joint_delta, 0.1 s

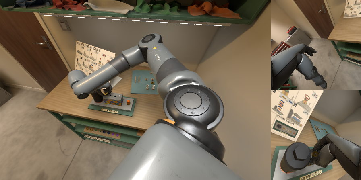R joints 78 59 -92 109 73 -103 162, 538 -247 117, 0 0 -100, -9 -100 0, 19, tips 16 28 124, 25 64 125, 6 63 125, -13 40 58. L joints 20 47 -7 128 39 -97 36, 542 272 254, 0 0 -100, -100 0 0, 96, tips 17 13 122, 29 -106 123, 6 -107 125, -18 -107 121. Torso joints 733. Base. Head -48 48. Camera 103 -58 626, 45 -50 -74, -74 -67 0

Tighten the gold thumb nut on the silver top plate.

R507562457590368582342502t500499499i500501500m500501499r500500500 L504500501501502496501500 T497 B500500500
